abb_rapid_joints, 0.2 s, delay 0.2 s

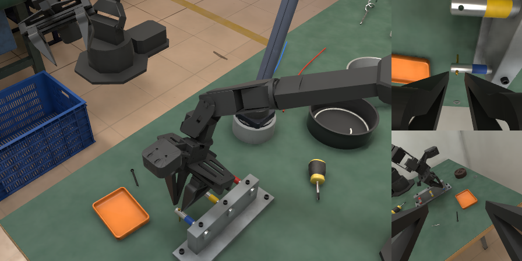R joints 13 -34 143 73 53 101, 286 -260 230, 31 86 -41, 86 -44 -26, 66. L joints 67 21 94 -25 58 78, 313 68 78, 40 -1 -92, 1 100 -1, 18. Camera 603 384 664, -52 -50 -69, -69 72 0
T_ROB_R: MoveAbsJ [12.6,-34.1,142.6,73.0,53.3,101.1], vmax, fine, tool0;
T_ROB_R: g_MoveTo 66.0;
T_ROB_L: MoveAbsJ [66.7,20.6,93.6,-25.3,58.0,78.3], vmax, fine, tool0;
T_ROB_L: g_MoveTo 18.0;

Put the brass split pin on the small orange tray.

T_ROB_L: MoveAbsJ [66.6,21.1,94.2,-25.6,57.3,78.7], vmax, fine, tool0;
